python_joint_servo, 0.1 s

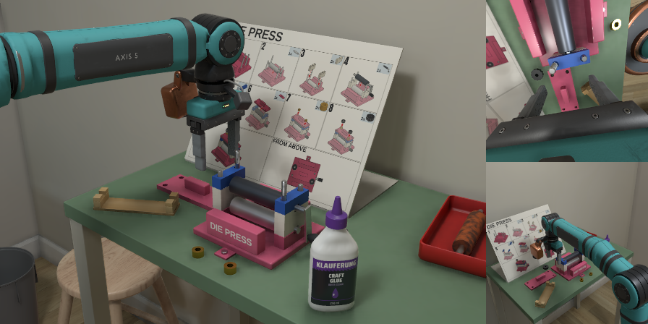R joints 24 5 87 0 88 -99, 651 -268 121, -1 0 -100, -97 26 1, 81. Camera -274 -767 578, 82 40 -41, 43 -90 -1
arm.servo_j([0.424, 0.086, 1.526, -0.004, 1.530, -1.735])
arm.gripper.move(0.081)

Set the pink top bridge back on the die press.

arm.servo_j([0.342, 0.101, 1.565, 0.003, 1.472, -1.651])
arm.gripper.move(0.046)
